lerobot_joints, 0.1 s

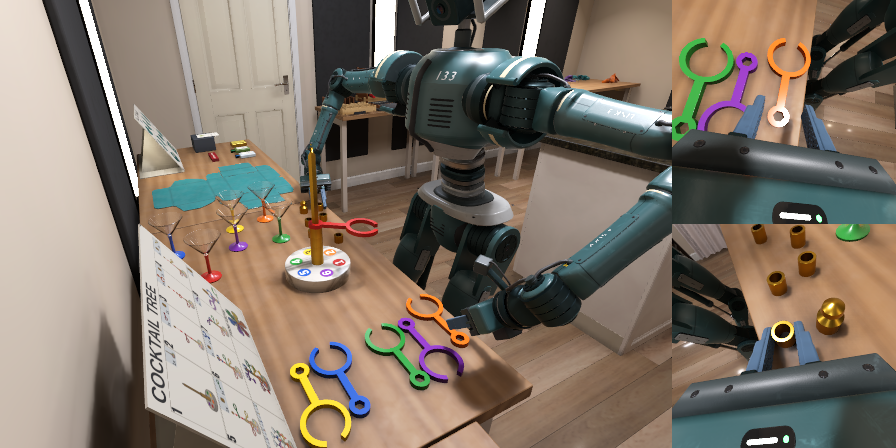R joints 68 86 -130 92 -5 47 -143, 269 -364 16, 21 79 -57, 97 -26 0, 27. L joints 92 92 -135 102 -43 53 -115, 275 360 61, 0 -70 -71, -100 0 0, 50. Torso joints 469. Base. Camera 741 766 566, -38 -80 -46, -90 44 -2
{"right_j1.pos": 68.5, "right_j2.pos": 86.1, "right_j3.pos": -129.6, "right_j4.pos": 92.4, "right_j5.pos": -4.6, "right_j6.pos": 47.4, "right_j7.pos": -143.5, "right_grip.pos": 24, "left_j1.pos": 92.5, "left_j2.pos": 92.2, "left_j3.pos": -134.7, "left_j4.pos": 101.8, "left_j5.pos": -42.9, "left_j6.pos": 53.4, "left_j7.pos": -114.7, "left_grip.pos": 45, "t1.pos": 468.8, "forward.pos": 0.0, "left.pos": 0.0, "turn_left.pos": 0.0}

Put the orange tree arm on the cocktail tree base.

{"right_j1.pos": 69.3, "right_j2.pos": 87.2, "right_j3.pos": -129.2, "right_j4.pos": 93.5, "right_j5.pos": -6.5, "right_j6.pos": 47.3, "right_j7.pos": -141.7, "right_grip.pos": 0, "left_j1.pos": 92.5, "left_j2.pos": 92.2, "left_j3.pos": -134.7, "left_j4.pos": 101.8, "left_j5.pos": -42.9, "left_j6.pos": 53.4, "left_j7.pos": -114.7, "left_grip.pos": 45, "t1.pos": 468.9, "forward.pos": 0.0, "left.pos": 0.0, "turn_left.pos": 0.0}
